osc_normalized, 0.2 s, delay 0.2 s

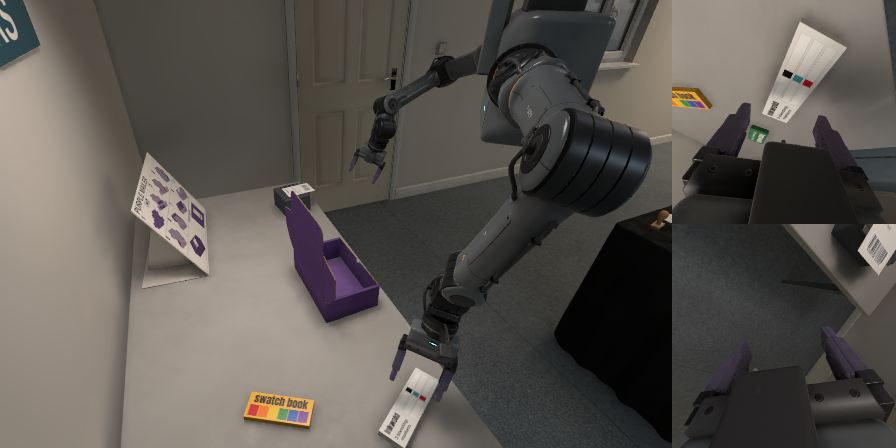R 459 -273 142, 34 -1 -94, 94 -3 34, 94. L 129 535 86, 15 37 -92, -99 9 -12, 84. Base. Camera 158 1007 760, 25 -80 -55, -95 -31 2

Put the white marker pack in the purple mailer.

[0.000, 0.000, 0.000, 0.000, 0.000, 0.000, -0.99, -0.001, -0.003, -0.017, 0.032, 0.051, -0.095, -0.79, 0.000, 0.000, 0.000]
